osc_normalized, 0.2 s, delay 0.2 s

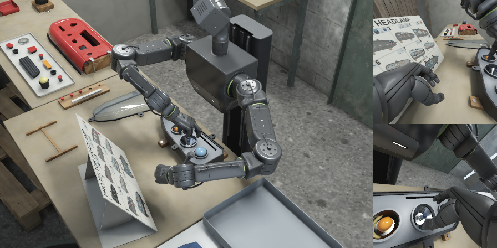R 305 123 111, -5 -4 -100, -72 70 1, 56, tips 13 10 107, 19 78 107, 5 80 106, -9 34 53, -18 33 48. L 484 262 116, -45 -31 -84, -57 82 0, 24, tips 13 -21 105, 20 -58 106, 5 -57 105, -8 -34 55, -18 -32 50. Base. Camera 1026 1180 1311, -42 -62 -67, -81 58 -3

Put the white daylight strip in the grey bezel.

[0.040, -0.039, 0.176, -0.061, 0.107, -0.182, -0.97, 0.000, 0.000, 0.000, 0.000, 0.000, 0.000, 0.000, 0.000, 0.000, 0.000, 0.000, 0.000, 0.000, 0.000, 0.000, 0.000, 0.000, 0.000, 0.000, 0.000, 0.000, 0.40, 0.000, 0.000, 0.000, 0.000, 0.000, 0.000, 0.000, 0.000, 0.000, 0.000, 0.000, 0.000, 0.000, 0.000, 0.000, 0.000, 0.000, 0.000]
